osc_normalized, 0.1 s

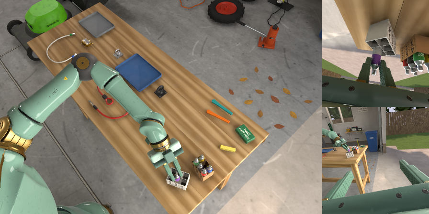R 458 -450 223, 63 76 -14, 77 -62 13, 110. L 593 194 94, 35 -57 -74, 85 53 -1, 20. Camera 617 -77 971, -8 53 -84, 100 3 -8

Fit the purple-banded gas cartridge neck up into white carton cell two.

[0.000, 0.000, 0.000, 0.000, 0.000, 0.000, -1.00, 0.002, -0.003, -0.014, 0.000, 0.000, 0.000, 1.00]
